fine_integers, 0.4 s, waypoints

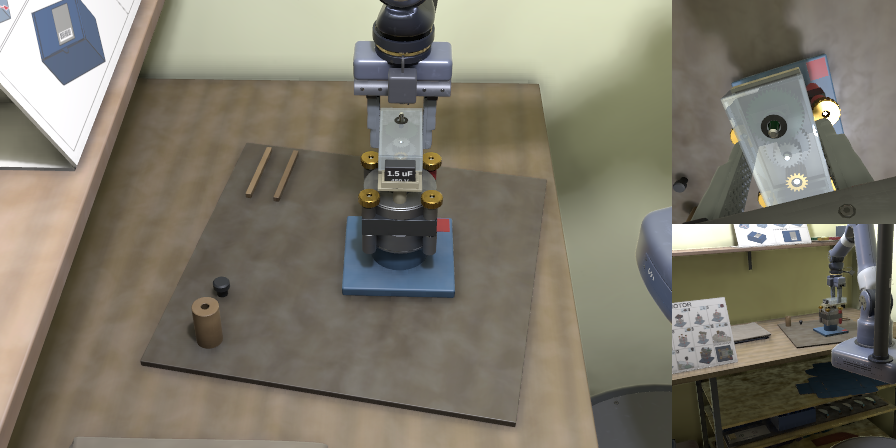R 431 -225 180, 0 0 -100, -93 37 0, 51. Camera 823 742 942, -23 -72 -65, -95 32 -2
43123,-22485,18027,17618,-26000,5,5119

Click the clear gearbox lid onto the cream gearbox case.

43099,-22461,17989,17600,-25982,-48,6419
